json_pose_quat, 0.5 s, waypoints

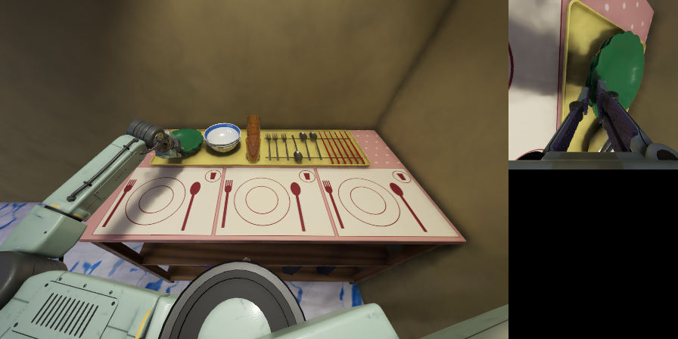R 838 164 59, 61 -5 -79, 79 -6 61, 12. Base. Head -14 47. Camera 233 -19 533, 66 -16 -73, -24 -97 0
{"arm": {"position": [0.838, 0.164, 0.059], "rotation": [0.239, 0.694, 0.643, 0.218], "gripper": 0.012}, "base": [0.000, 0.000, 0.000], "head": [-0.245, 0.821]}

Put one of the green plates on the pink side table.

{"arm": {"position": [0.838, 0.164, 0.055], "rotation": [0.238, 0.691, 0.647, 0.219], "gripper": 0.000}, "head": [-0.246, 0.821]}
